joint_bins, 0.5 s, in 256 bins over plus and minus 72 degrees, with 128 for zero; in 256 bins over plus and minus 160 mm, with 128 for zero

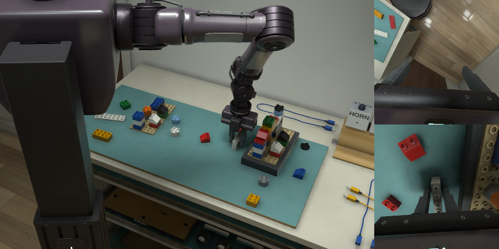R joints 64 96 -114 103 -41 -7 -58, 241 -501 33, 0 0 -100, -48 -87 0, 27. L joints -12 138 20 106 -75 45 126, 432 351 456, 0 0 -100, 0 100 0, 110. Torso joints 834. Base. Camera -922 -262 991, 80 -5 -60, -5 -100 1

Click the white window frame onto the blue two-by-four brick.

128 128 128 128 128 128 128 1 128 128 128 128 128 128 128 255 128 128 128 128
